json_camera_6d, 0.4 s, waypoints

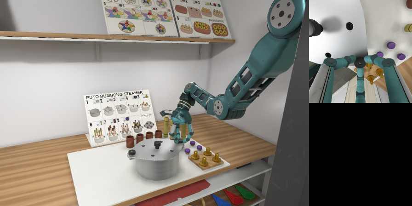R 122 175 995, -2 96 28, 77 -16 62, 26, tips 0 -22 151, 17 10 151, -19 11 151. Base. Camera 573, 2 -96 -28
{"arm": {"position": [0.122, 0.175, 0.995], "rotation": [-0.642, -0.224, 0.734, 0.767, -0.163, 0.621], "gripper": 0.026, "thumb": [0.000, -0.022, 0.151], "index": [0.017, 0.010, 0.151], "middle": [-0.019, 0.011, 0.151]}, "base": [0.000, 0.000, 0.000]}

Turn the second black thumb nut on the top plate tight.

{"arm": {"position": [0.122, 0.174, 0.995], "rotation": [0.229, -0.265, 0.937, 0.973, 0.081, -0.215], "gripper": 0.009, "thumb": [0.000, -0.008, 0.144], "index": [0.000, 0.000, 0.141], "middle": [0.000, 0.000, 0.141]}, "base": [0.000, 0.000, 0.000]}
